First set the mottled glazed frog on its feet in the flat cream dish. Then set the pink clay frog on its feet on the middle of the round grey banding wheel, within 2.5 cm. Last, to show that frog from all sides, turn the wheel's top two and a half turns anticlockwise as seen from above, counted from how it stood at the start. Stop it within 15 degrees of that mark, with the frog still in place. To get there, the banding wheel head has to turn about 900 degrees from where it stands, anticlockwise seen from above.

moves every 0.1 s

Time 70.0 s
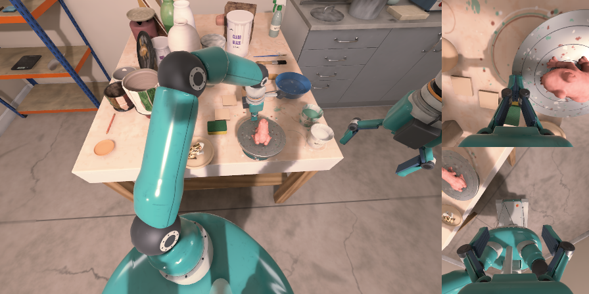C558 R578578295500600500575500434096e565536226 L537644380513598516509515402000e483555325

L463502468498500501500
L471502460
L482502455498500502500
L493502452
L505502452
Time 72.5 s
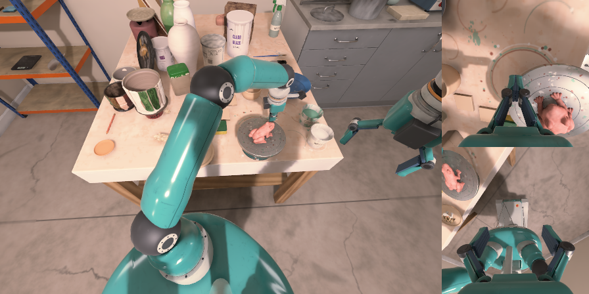C558 R578578295500600500575500434096e565536226 L556644380513598516510515402000e497563326

hold
hold
L501501499
L504501498
L507501496
L508501494
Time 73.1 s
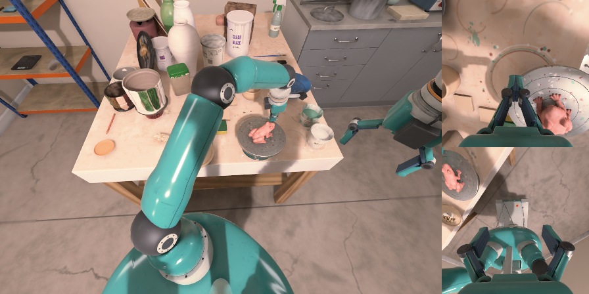C558 R578578295500600500575500434096e565536226 L557644379513598516510515402000e498563326

L507501495
L504501497
L502501498500500499500
hold
hold
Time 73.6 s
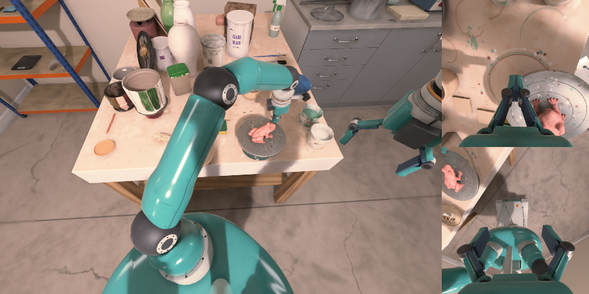C558 R578578295500600500575500434096e565535226 L559644377514598516510515402000e499563325

hold
L500499500
L500496500
L499491499
L498484498
L497473496
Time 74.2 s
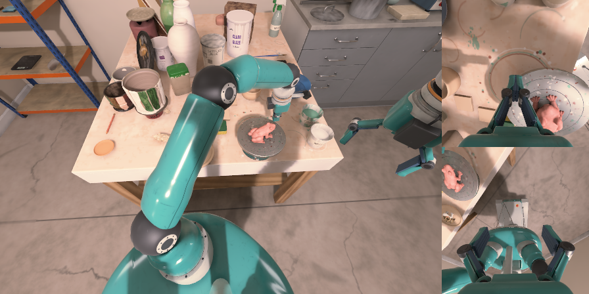C558 R578578295500600500575500434096e565535226 L559641377514598516510515402000e498561324

L495464494500500500540
L489461487500500501540
L481464478499500501540
L475470470498500501540
L470477465498500502540
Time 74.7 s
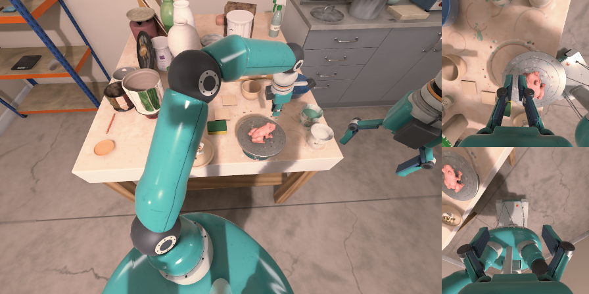C558 R578578295500600500575500434096e565536226 L551622368513598515510514401017e488549316

L468482463498501502540
L468484462497501502540
L470487464497500502540
L473490468498500502537
L480493477
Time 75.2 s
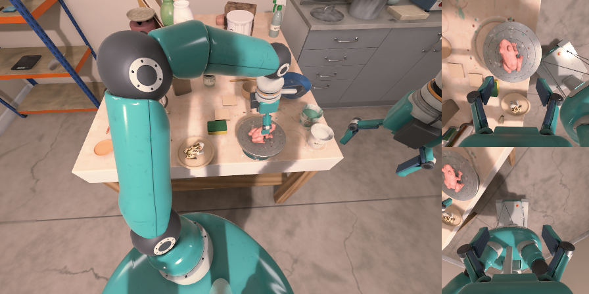C558 R578578295500600500575500434096e565536226 L535615348510599512508511401087e471537304

L488495486
L495498494499500501500
hold
hold
hold
